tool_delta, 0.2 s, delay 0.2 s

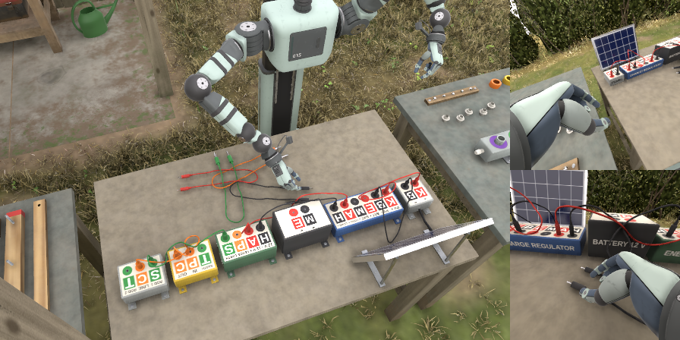R 158 1199 802, 71 71 1, 1 0 -100, 15, tips 12 20 104, 13 58 105, 6 36 62, -8 34 55. L 616 984 1152, -50 84 -22, -41 0 91, 14, tips 13 -21 104, 13 -58 105, 5 -37 62, -8 -34 56. Base. Camera 1238, 0 81 58, 100 0 0

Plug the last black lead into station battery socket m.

R497500521499501502504t500498500i500503500m500500500r500500500 L500500500500500500501t500500500i500500500m500500500r500500500 B500500500
